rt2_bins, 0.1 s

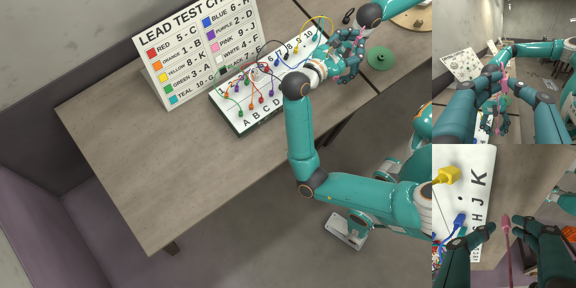R 448 -62 97, -5 37 -93, -100 -5 4, 27, tips 0 -22 145, 12 21 146, -12 21 146. L 440 -17 372, -17 -98 -14, -99 17 0, 7, tips 0 14 145, 12 -10 146, -12 -11 147. Base. Camera 330 694 1351, 21 -24 -95, -77 -63 0

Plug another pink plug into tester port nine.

0 127 128 128 128 128 128 208 128 131 127 128 126 127 128 126 127 128 128 128 128 128 128 255 128 128 128 128 128 128 128 128 128 128 128 128
